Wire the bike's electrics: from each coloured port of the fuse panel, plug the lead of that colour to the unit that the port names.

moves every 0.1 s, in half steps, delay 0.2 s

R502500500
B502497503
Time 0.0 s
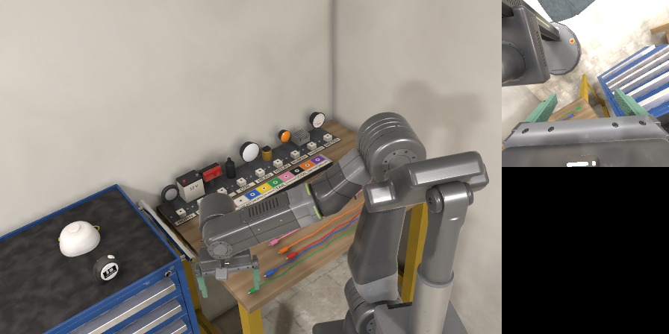C536 R463728442500600500401500489110e546629433

B506491510
B513482519
B519473528
B525466536
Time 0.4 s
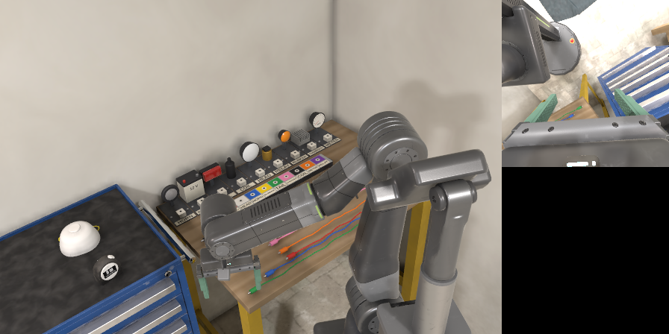C536 R465728442500600500401500486110e549629437

B530460543
B534455549
B537452553
B539450555
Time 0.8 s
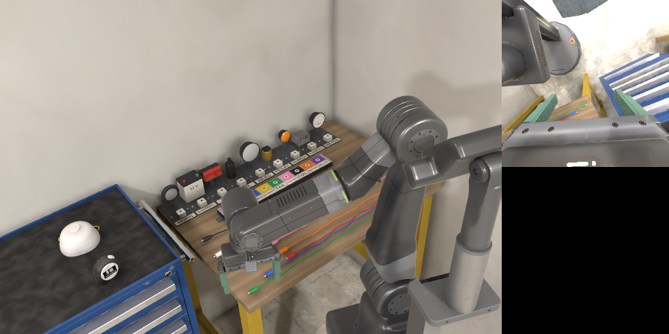C536 R479728446500600500404500473110e562629452

B540449556
B539449556
B537451553
B534455549
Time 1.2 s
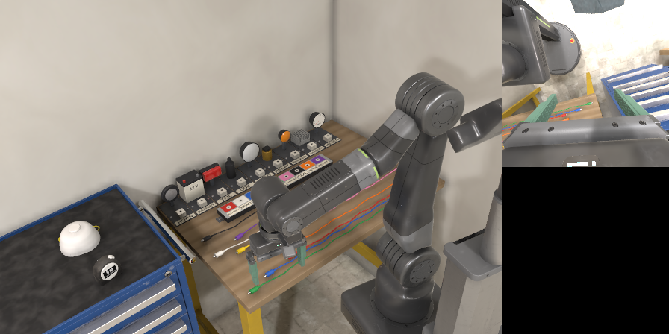C536 R495728455500600500410500457110e576629475

B530461544
R497500501 B525467537
B519474528
B513482519
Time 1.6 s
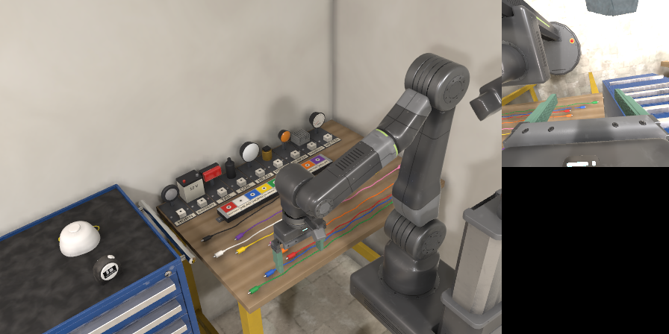C536 R506728464500600500416500445110e584629494

B507490510
hold
hold
hold
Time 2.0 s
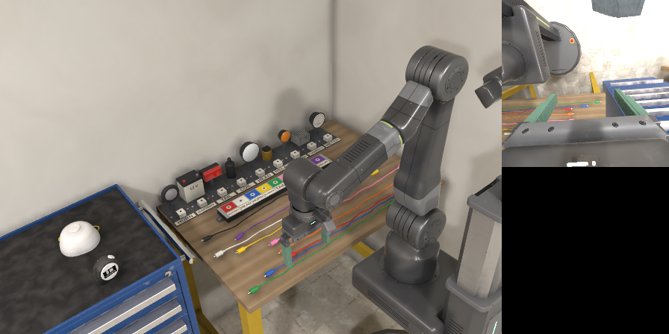C536 R509728467500600500419500442110e586629500

hold
hold
R499496520500500500460
R496494540500500500460
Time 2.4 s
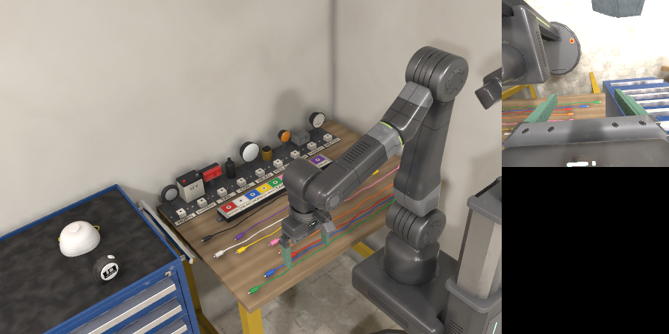C536 R509728466500600500419500442110e586629500

R493492559500500500460
R492490576
R492488592500500500460
R493488600500500500460
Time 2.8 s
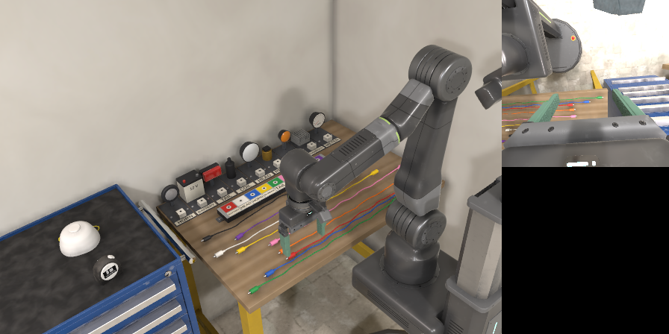C536 R508726479500600500419500442080e589630501

R498488604502500501470
R499488605
R505490605
R510494604
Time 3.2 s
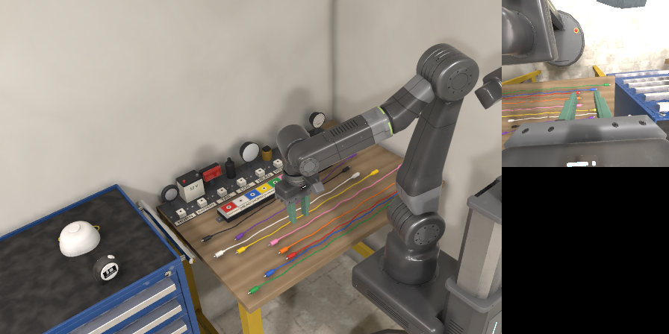C536 R507724501500600499419499442032e592630501

R519496603
R526498601
R537500597
R547500595
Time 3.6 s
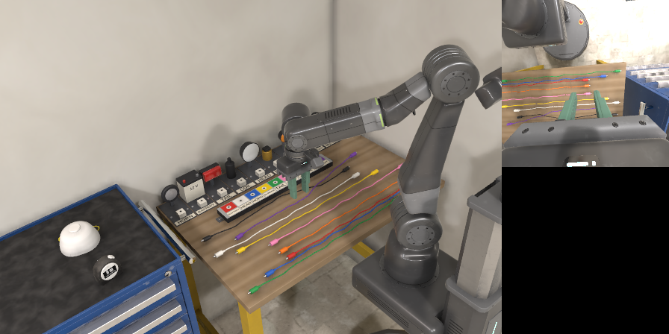C536 R510723524500600499419499442032e592630498

R553500590
R558500586
R565500582
R566500577
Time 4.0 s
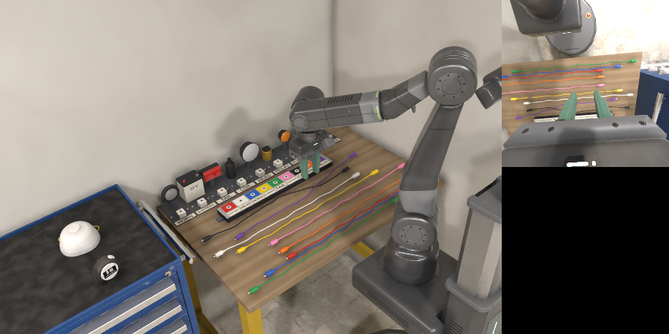C536 R522723544499600499419499442032e593630496

R561500568
R553500556
R540498540
R527498527
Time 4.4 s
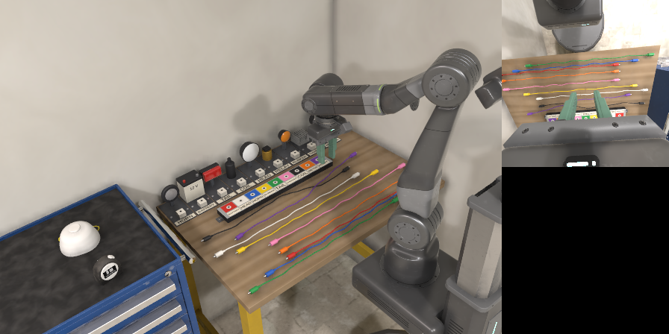C536 R535723559499600499419499442032e591630494

R516500515
R508500509
hold
R502500501
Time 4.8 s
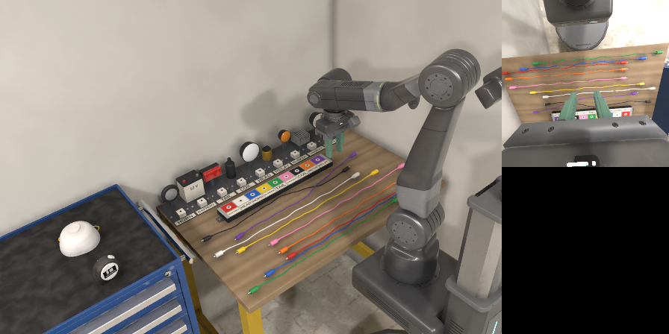C536 R539723563500600500419500442032e590630494

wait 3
R491508511
R480516525
R467524540
R457530553
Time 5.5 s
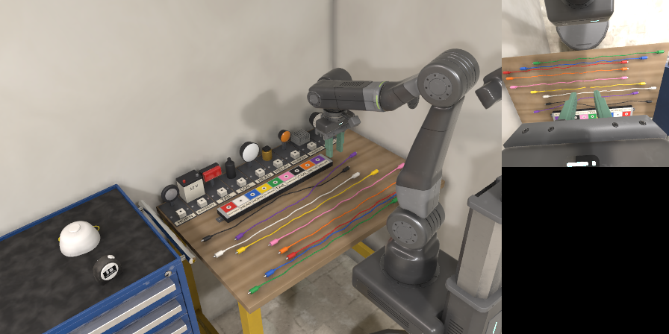C536 R538724565500600500419500442032e587629497

R449536562
R446538567
R446540569
R446540569
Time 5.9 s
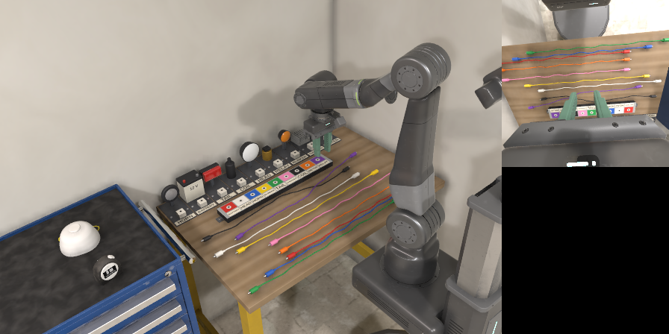C536 R528731577500600500419500442032e572631511

R446540569
R446540567
R446540567
R446538567
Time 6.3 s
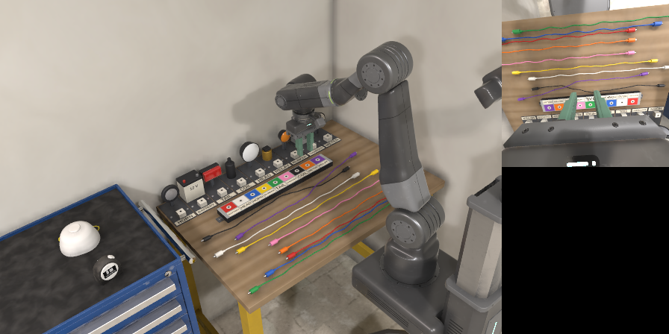C536 R516741593500600500419500442032e557637527

R447538568
R447538568
R447540568
R447538565
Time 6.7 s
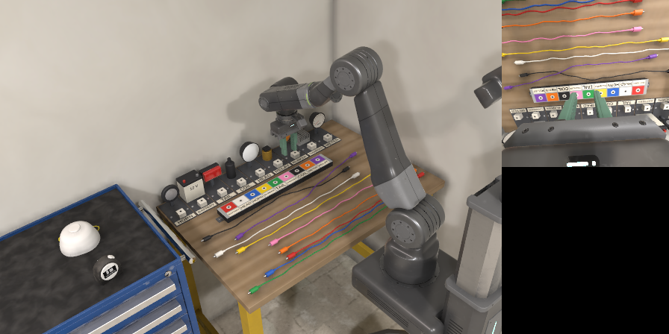C536 R503750608500600500419500442032e544647542

R453534557
R462528549
R474518535
R481512523
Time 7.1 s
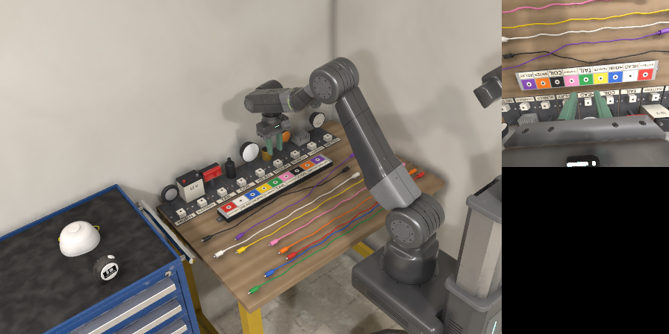C536 R492758622500600500419500442032e535658553

R490506512
R495502506
hold
R501500498
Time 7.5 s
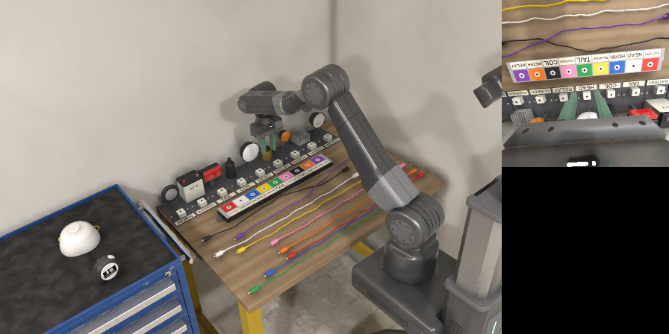C536 R488761627500600500419500442032e532662556

R501500498
hold
hold
hold
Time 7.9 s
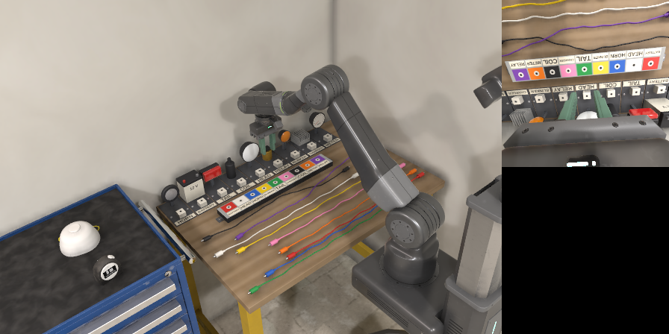C536 R488761627500600500419500442032e532662556

hold
R503496497
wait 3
R513500503497492497500
R525500507494484495500
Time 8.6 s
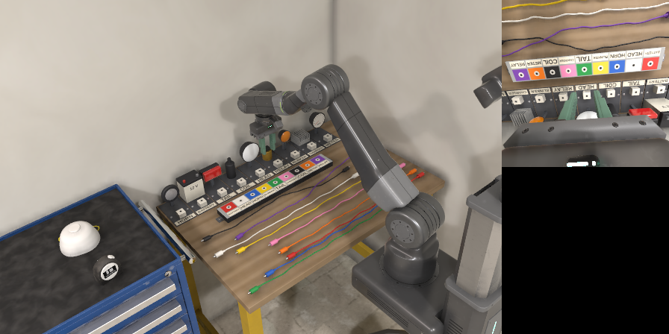C536 R488761627500600500419500442032e532662556

R537502512491476492500
R548504514488470490500
R559506520489468488500
R563504521492468488500
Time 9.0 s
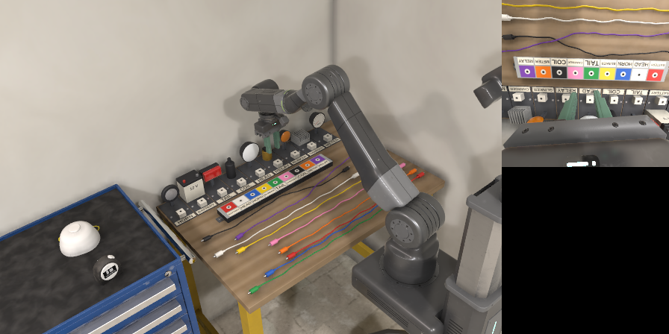C536 R495762630506600493430500429032e533664560

R566504520492468488500
R564506519490468487500
R565506522493468486500
R562504522494468485500
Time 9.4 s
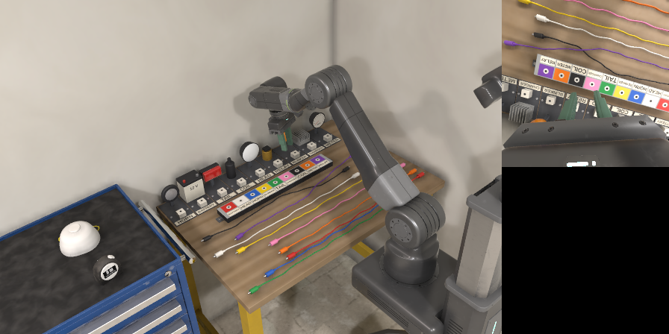C536 R510763635517598489450499413032e536667565

R563504521494468485500
R563506521497466485500
R564506519497468485500
R564504519497468485500
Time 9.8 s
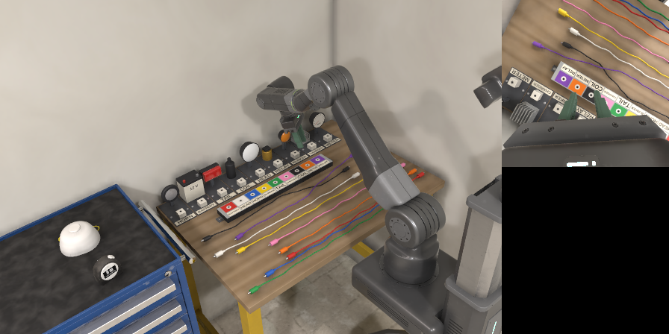C536 R524765640531595491474500404032e538669568

R563504521500468484500
R563504521500468484500
R563506521500468484500
R562508522503468484500
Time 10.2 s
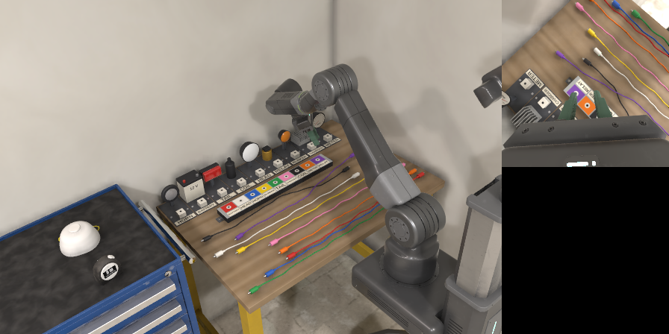C536 R538766645543590499498500400032e541668570

R562510522503468484500
R562512522503468484500
R560516521504466485500
R558520521506466487500
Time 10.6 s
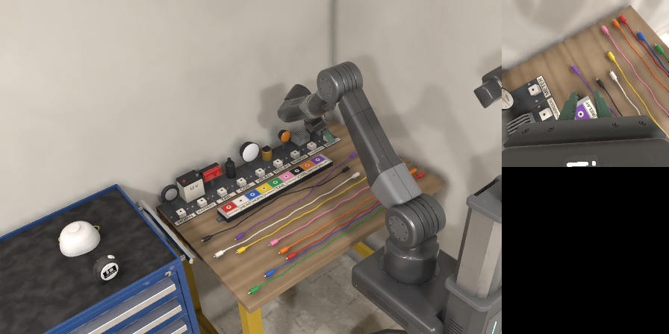C536 R552768650552584512523500403032e545667571

R556526523507468485500
R552532525507468485500
R546538522509468486500
R542542521510468488500
